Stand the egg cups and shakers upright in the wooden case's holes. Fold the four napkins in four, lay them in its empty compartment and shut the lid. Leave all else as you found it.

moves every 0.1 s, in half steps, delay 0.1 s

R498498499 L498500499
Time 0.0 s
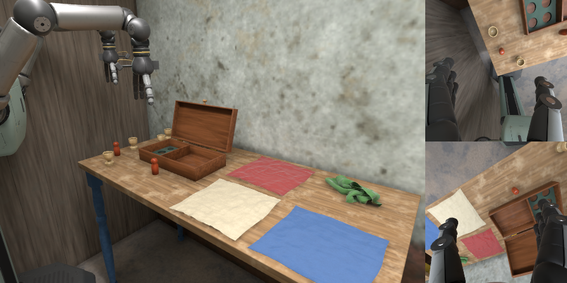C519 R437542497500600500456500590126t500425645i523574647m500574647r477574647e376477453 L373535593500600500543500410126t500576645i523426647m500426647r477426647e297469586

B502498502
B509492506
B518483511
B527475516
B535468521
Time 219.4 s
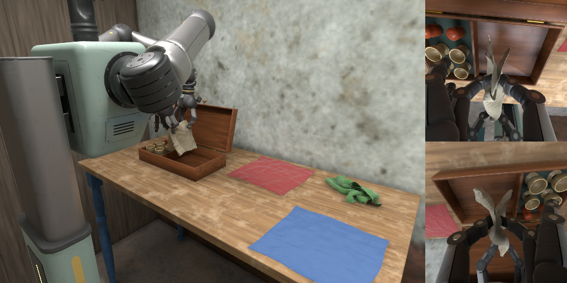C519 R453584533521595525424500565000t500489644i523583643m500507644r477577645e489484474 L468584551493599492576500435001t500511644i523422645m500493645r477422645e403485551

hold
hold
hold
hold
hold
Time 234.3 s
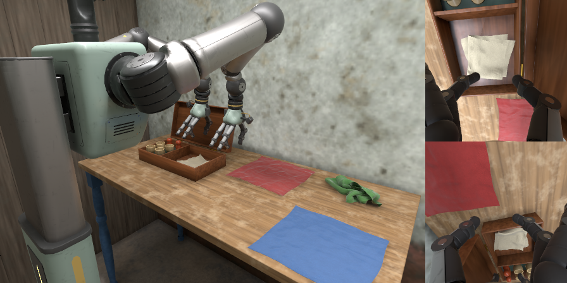C519 R521592508499600502426501433053t500464645i523602630m500535647r477603629e534485441 L482592543489599509575502566053t500536645i523397629m500465647r477398629e422489543

R506498498499490498500 L496498501503490500500
hold
hold
hold
R499500498
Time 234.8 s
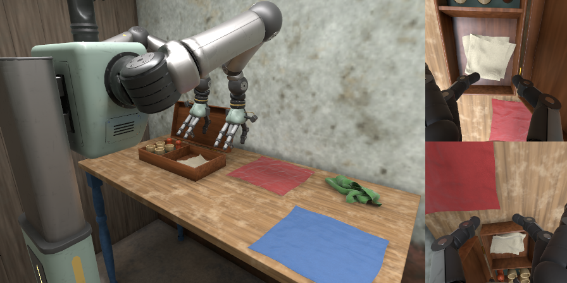C519 R523592508500600500431500427053t500464645i523602630m500535647r477603629e533485442 L482592544489599509569501573053t500536645i523397629m500465647r477398629e422489542

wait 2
B500497500
B500487500
B500473501
L505498493500500500500 B500460501
B500450501
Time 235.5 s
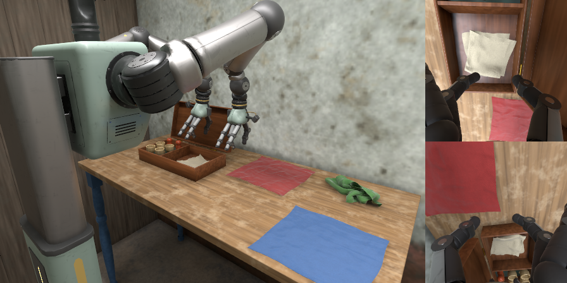C519 R526592506500600500431500427053t500464645i523602630m500535647r477603629e537485438 L485592541490599509569501573053t500536645i523397629m500465647r477398629e426489539

B500443501
B500439502
L499500498 B500440502
B500445501
B500452501
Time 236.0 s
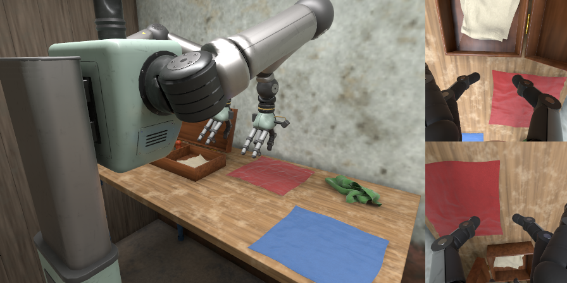C519 R550592485500600501432500427053t500464645i523602630m500535647r477603629e560485419 L508592521489599509568501573053t500536645i523397629m500465647r477398629e448489519

B500462501
B500475500
B500488500
hold
hold
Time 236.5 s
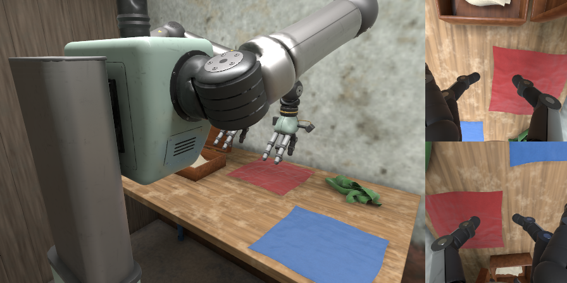C519 R564592474500600501432500427053t500464645i523602630m500535647r477603629e574485408 L522592509489599509568501573053t500536645i523397629m500465647r477398629e462489508

hold
hold
hold
hold
hold
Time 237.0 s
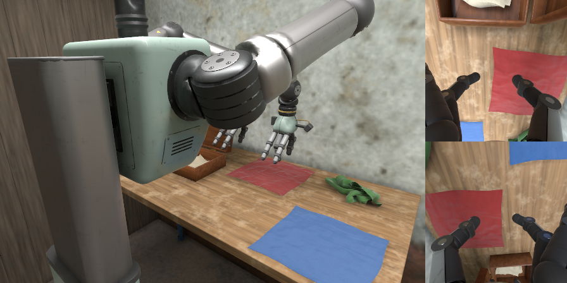C519 R563592474500600501432500427053t500464645i523602630m500535647r477603629e574485408 L521592509489599509568501573053t500536645i523397629m500465647r477398629e462489508

hold
R499502498 L499502498
R499514498e500516503 L499514498e502516499
R499530498e498532501 L499530498e502532499
R499542498e500544503 L499542498e500544500
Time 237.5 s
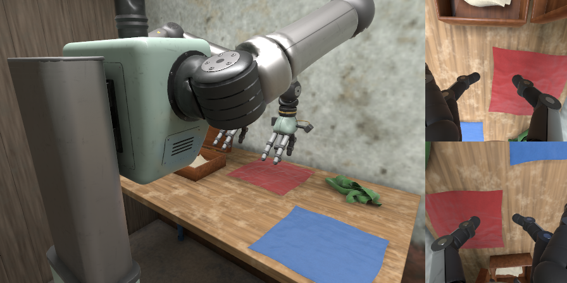C519 R563593474500600501432500427053t500464645i523602630m500535647r477603629e574486408 L522593509489599509568501573053t500536645i523397629m500465647r477398629e462490508

R499546498e500546503 L499546498e503548500
R499544498e500546503 L497544500e501546502
R499534498e500540500 L497534500e500538500
R499516498e499524498 L497518497e499522498
hold
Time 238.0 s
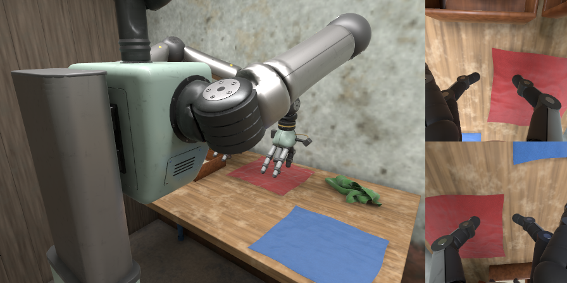C519 R564605474500600500432500427053t500464645i523602630m500535647r477603629e574498408 L521605510489599509568501573053t500536645i523397629m500465647r477398629e462502508

L499498498
hold
hold
R503504503 L503504503
R508508509e504518507 L506506510
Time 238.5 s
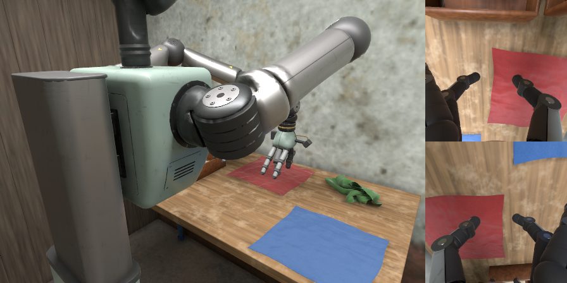C519 R563605474500600501432500427053t500464645i523602630m500535647r477603629e574498408 L521605509489599509568501573053t500536645i523397629m500465647r477398629e462503508

R515516518e504532515 L515514521
R525522526e500532521 L524522532
R533530535e492536533 L533530543
R539536543e490546537 L540534550503500500500
R543542548e485556544 L542540556
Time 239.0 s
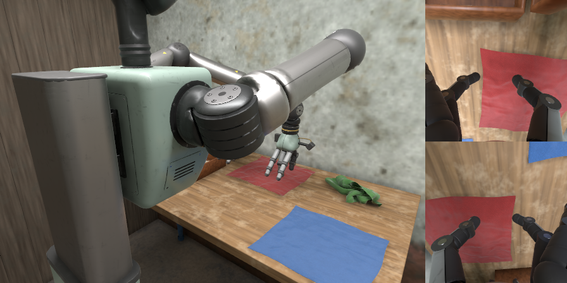C519 R569610480500600500432500427053t500464645i523602630m500535647r477603629e573505413 L527610517489599509568501573053t500536645i523397629m500465647r477398629e467507506

R544542549e478556548 L542540556
R542536543e473552546 L538536551
R535532538e474552540 L537532547
R525526526e477546532 L528526536503500500500e549572456
R516522516 L519522523
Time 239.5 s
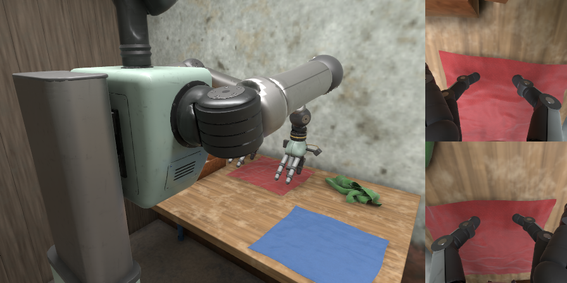C519 R581621493500600500432500427053t500464645i523602630m500535647r477603629e568520424 L538621531488599509568501573053t500536645i523397629m500465647r477398629e481522497

R508520509 L509520511
R501520502 L503518503
R499518498 L498516501
R499512498 L497514500
R499510498e495520504 L497512497
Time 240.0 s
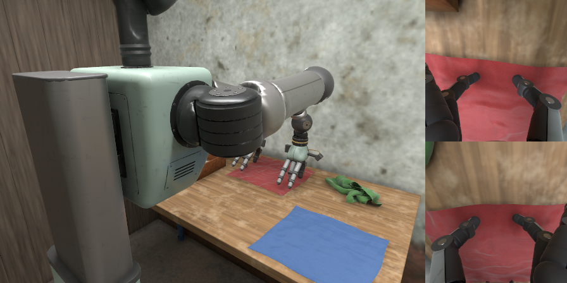C519 R583627495500600500432500427053t500464645i523602630m500535647r477603629e566526427 L541627535488599510568501573053t500536645i523397629m500465647r477398629e487533491

R499508498e497520503 L497508497
hold
hold
Rt500501500m500499500 L497500500t500498500m500501500
Rt500503500m500496500 Lt500497500m500505500
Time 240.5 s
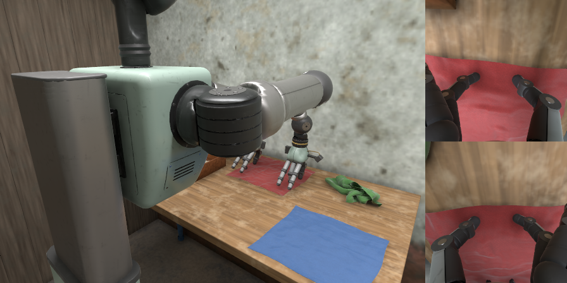C519 R583628495500600500432500427054t500464645i523602630m500535646r477603629e565528428 L541629535488599510568501573053t500536645i523397629m500465646r477398629e487534490

Rt500507499i500496503m500490499r500496504 Lt500493499i500503502m500510498r500504504
Rt500511498i500494505m500484497r500494505 Lt500491498i500507506m500514497r500506505
Rt500513497i500494505m500481496r500494505 Lt500490498m500513497r500506505
R496506495t500513498i500494505m500485497r500494505 Lt500501501i500497497m500495502r500497497
Rt500509499i500494505m500494499r500494505 L497500497t500505502
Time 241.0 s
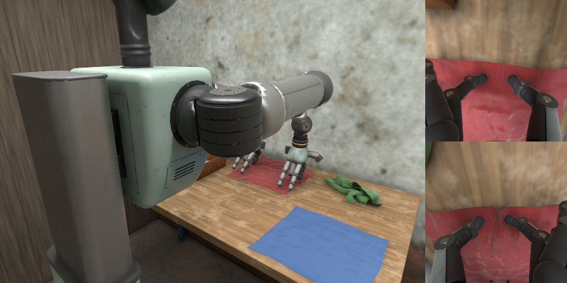C519 R584628496500600501432501427033t500471643i523597634m500521644r477598633e565528428 L541629535488599510568501573033t500529643i523402634m500478644r477403634e487534490

Rt500504501i500493505m500501502r500493505
Ri500494504m500504503r500496503 Lt500506502
Ri500499500m500504502r500500499 Lt500505501m500496500
R499500498500500500500i500501499m500502501r500502499 L499500498
Rt500501501i500501499r500502498
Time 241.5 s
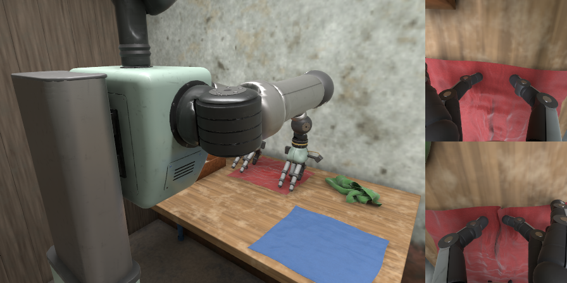C519 R583628495501600501432501427022t500478643i523589639m500517644r477591638e566528427 L541629535488599510568500573045t500532645i523398629m500469647r477398629e487534490

Ri500501499r500499500 Lt500503500m500500501
Ri500502499r500500499 L496500498m500501500
Rm500500501r500500499
Rt500501500r500501499 L496500498t500499500m500502500
R496504495498500501500t500499501i500502498m500502501r500503498 L495502497t500498499m500504499
R496508495t500494501i500507495m500507501r500505497 Lt500491498i500503503m500512497r500504503
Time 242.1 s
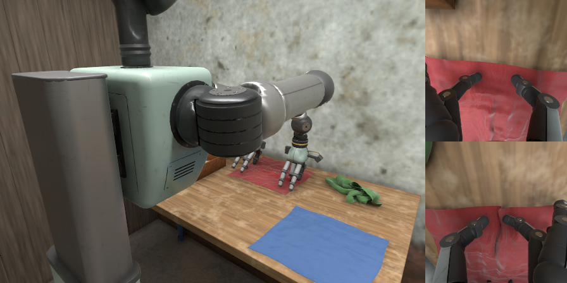C519 R584628496501600501432501427021t500479644i523592637m500518645r477592637e566528427 L542629535488599510568500573048t500535645i523398629m500469647r477398629e487534490

R496508495497500503500t500491501i500510492m500511501r500507495 L493502498t500486497i500505504m500519495r500506505
Rt500490501m500511502r500507495 Lt500486497i500506505m500518495r500506505
Rt500489501m500510501r500506495 Lt500502501i500498498m500492502r500497498
Rt500492502i500503497m500506502 L499500498t500504502m500488504r500495496
Rt500493502m500506502r500502498 Lt500506502
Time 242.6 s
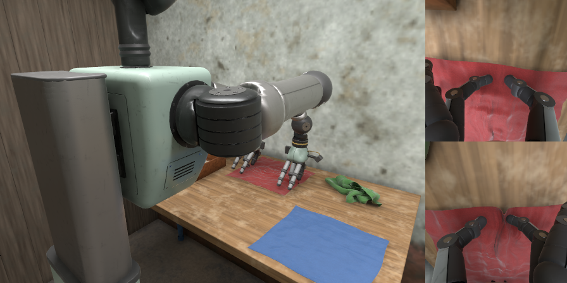C519 R583628495500600500432500427033t500474644i523600631m500525645r477600631e565528428 L541629535488599510568500573020t500523643i523402633m500486643r477402633e487534491

Rt500496501i500502498m500503501 Lt500503502m500497502
R499510496t500500501m500499500
Rt500506499i500500499m500490498r500497503 Lt500499501m500502500
Rt500511497i500497502m500483495r500495504 Lt500497500i500502502m500506499r500505504
Rt500515496i500495504m500478493r500494505 L497504500t500499500i500503503m500502500r500506505
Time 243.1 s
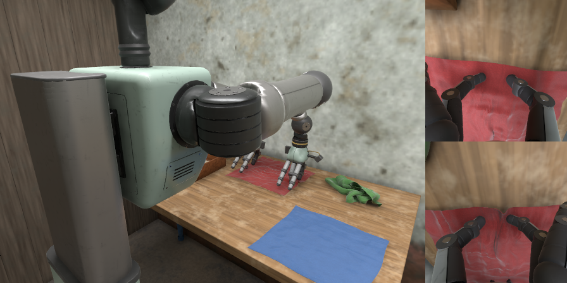C519 R583628495500600500432500427031t500474644i523599633m500522645r477601630e565528428 L541629534488599510568500573032t500526645i523398629m500476646r477398629e487534491

Rt500516496i500495504m500482494r500494505 Lt500495499m500506499
Rt500510498i500496503m500492498r500494505 Lt500500501i500498499m500498500r500496497
Rt500504500i500497502m500501502r500493505 Lm500498501r500495496
R496504495t500501501i500499501m500504503r500496503 Lt500499501m500499501
Rt500496502i500505496m500508504r500502498 Lt500498499i500501500m500505499
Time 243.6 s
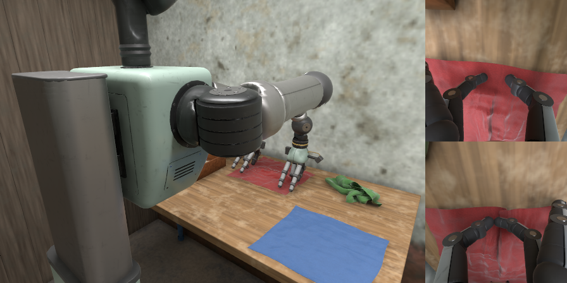C519 R584629495500600500432500427000t500487641i523590639m500505641r477592638e565528428 L541629535489599511568500573028t500524645i523398630m500478646r477398630e487534491

Rt500492504i500510492m500513505r500509493 Lt500494498i500504503m500511497r500503503
Rt500490504i500508494m500513504r500511491 Lt500492497i500506505m500512496r500507506
R497506497t500489504i500508494m500512504 Lt500500501i500498498m500496501r500499499
Rt500488504i500504496m500512503 Li500496497
Rt500487505i500504496m500513504 Lt500504502
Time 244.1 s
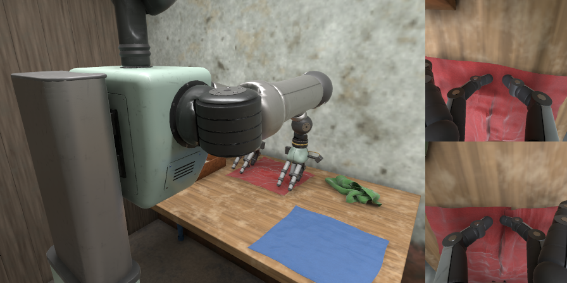C519 R583628495500600500432500427010t500485642i523598633m500513644r477602630e565528428 L541629535488599511568500573017t500520644i523401632m500485645r477400632e487534491

Rt500485505m500514504 Lt500504502
Rt500486505i500507494m500512504 Lt500501501m500501500
Rt500486505m500512504 L499504498t500497499i500502501m500507498r500502502
Rt500485505i500504496m500513505 Lt500494498i500505504m500512496r500505505
R499510498500500500500t500484505i500502498 Lt500493498i500506505m500511497r500506505
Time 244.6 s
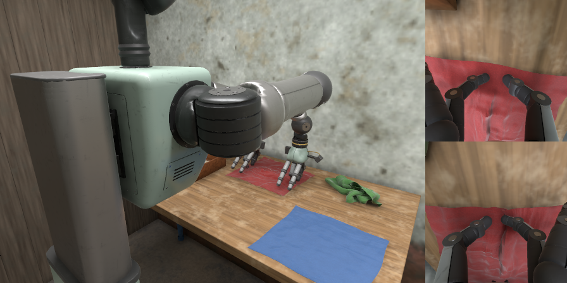C519 R583628495500600500432500427014t500484643i523602630m500516645r477602629e565528428 L541629535488599511568500573018t500519644i523399630m500483645r477398630e487534491

Rt500483505m500514505 Lt500502501i500498498m500495502r500499499
Rt500492503m500507503 Lt500502502m500494503
Rt500491503 Lm500494503r500496496
Rt500497501m500503501 L497504500t500501501m500500501
Rt500501500i500498502m500496499r500499502 Lt500499500i500500501m500505499r500500499
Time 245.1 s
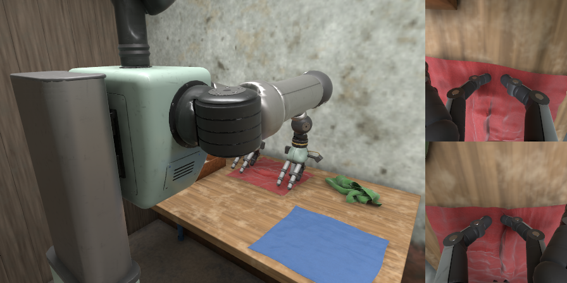C519 R583628495500600500432500427013t500484644i523603629m500515646r477602629e565528428 L541629534488599510568500573014t500516644i523398629m500484646r477399630e487534491

R499512498t500505499i500494505m500491497r500496504 Lt500493498i500503503m500513495r500504504
Rt500507498m500488496r500494505 Lt500489496i500506505m500518492r500505504
Rt500511496i500494505m500483492r500492506 Lt500485494i500506505m500521489r500506505
R495510494t500516493i500494505m500479488r500493506 Lt500485493i500506505m500519490r500506505
Rt500515494i500494505m500482490r500496503 Lt500486494i500506505r500507505
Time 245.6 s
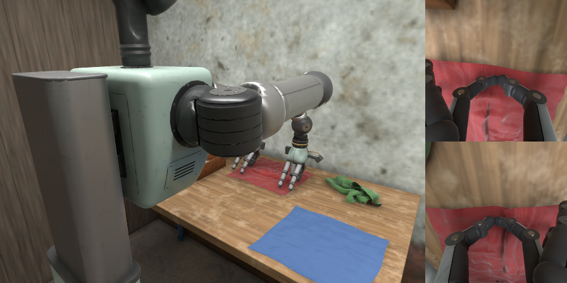C519 R584629496500600501432501427000t500490642i523597634m500503641r477593637e565528428 L541629535488599510568500573000t500510642i523403634m500497641r477404634e487534491

Ri500493505r500498501 Lt500486494i500507505m500517491
Rm500482490r500498501 Lt500504503i500492493m500492505r500491493
Rt500514494r500497502 Lt500502503m500495505
Ri500497502m500481490r500495503 Lt500501503
Ri500497502 Lt500500502m500501502
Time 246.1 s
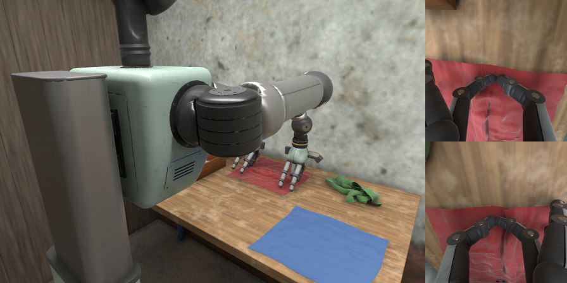C519 R584629496500600501432501427000t500491642i523589640m500503642r477589640e565528428 L541629535488599510568500573000t500510643i523400631m500493645r477399631e487534491

Lt500498502m500503501
Ri500499500m500480489r500497501 Lt500497501m500504500
Rt500515493 Lt500496501m500505500
Ri500499500r500497501 Lt500495500m500506500
Ri500496502m500480488r500496502 L496508498t500495500
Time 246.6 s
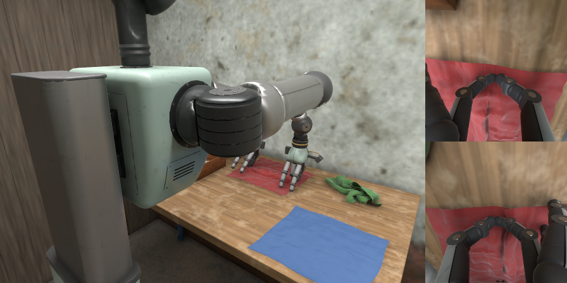C519 R584628495500600501432501427000t500491642i523586642m500503642r477583643e565528428 L541628535489599511568500573000t500508645i523398629m500494647r477399630e487533491

Ri500495503r500495502 Lt500495499m500505498
Ri500495502 Lt500489495i500503503m500517492r500501500
Lt500481490i500506505m500528484r500503503
Lt500477487m500534478r500506505
Ri500498501 Li500506505r500506505
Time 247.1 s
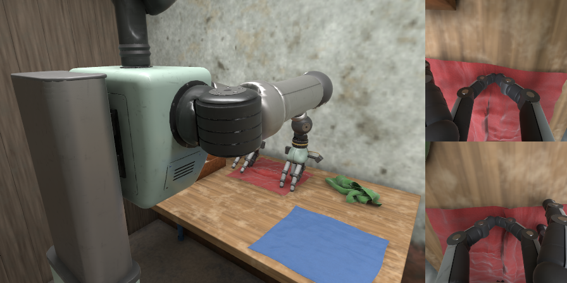C519 R584628495500600501432501427000t500491642i523580644m500503642r477578645e565528428 L541628535488599511568500573000t500506645i523401632m500495648r477402633e487534491

Li500506505r500507505
Li500507505
Li500507505r500504503
Li500506504
Li500506504r500499499
